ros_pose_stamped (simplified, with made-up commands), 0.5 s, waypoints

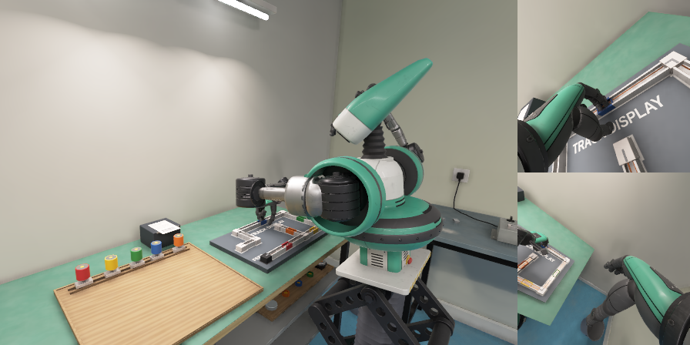R 325 -399 1266, 0 0 -100, 100 0 0, 96, tips 15 -12 123, 21 106 124, 4 106 125, -13 107 122, -28 104 102. L 532 -110 862, 4 0 -100, -100 -1 -4, 30, tips 15 -25 124, 24 -71 126, 6 -70 125, -10 -40 66, -21 -40 59. Base. Camera -231 833 1351, 64 -74 -21, -75 -66 3
right_pose: {position: {x: 0.3253, y: -0.3989, z: 1.2663}, orientation: {x: -0.706, y: -0.708, z: -0.001, w: 0.001}}
right_gripper: {position: 0.0960}
right_thumb: {thumb_x: 0.0149, thumb_y: -0.0120, thumb_z: 0.1231}
right_index: {index_x: 0.0211, index_y: 0.1056, index_z: 0.1242}
right_middle: {middle_x: 0.0039, middle_y: 0.1063, middle_z: 0.1253}
right_ring: {ring_x: -0.0125, ring_y: 0.1067, ring_z: 0.1216}
right_little: {little_x: -0.0281, little_y: 0.1044, little_z: 0.1022}
left_pose: {position: {x: 0.5317, y: -0.1100, z: 0.8625}, orientation: {x: -0.710, y: 0.704, z: -0.016, w: 0.014}}
left_gripper: {position: 0.0303}
left_thumb: {thumb_x: 0.0147, thumb_y: -0.0248, thumb_z: 0.1239}
left_index: {index_x: 0.0239, index_y: -0.0707, index_z: 0.1260}
left_middle: {middle_x: 0.0062, middle_y: -0.0695, middle_z: 0.1252}
left_ring: {ring_x: -0.0098, ring_y: -0.0399, ring_z: 0.0656}
left_little: {little_x: -0.0211, little_y: -0.0396, little_z: 0.0595}
base: {forward: 0.0000, left: 0.0000, turn_left: 0.000}

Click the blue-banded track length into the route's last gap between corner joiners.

right_pose: {position: {x: 0.3284, y: -0.4003, z: 1.2663}, orientation: {x: -0.707, y: -0.707, z: 0.000, w: 0.000}}
left_pose: {position: {x: 0.5346, y: -0.1077, z: 0.8781}, orientation: {x: -0.710, y: 0.704, z: 0.005, w: -0.002}}
left_gripper: {position: 0.0280}
left_thumb: {thumb_x: 0.0143, thumb_y: -0.0246, thumb_z: 0.1239}
left_index: {index_x: 0.0230, index_y: -0.0670, index_z: 0.1256}
left_middle: {middle_x: 0.0071, middle_y: -0.0689, middle_z: 0.1274}
left_ring: {ring_x: -0.0098, ring_y: -0.0398, ring_z: 0.0655}
left_little: {little_x: -0.0208, little_y: -0.0396, little_z: 0.0596}
base: {forward: 0.0000, left: 0.0007, turn_left: 0.000}
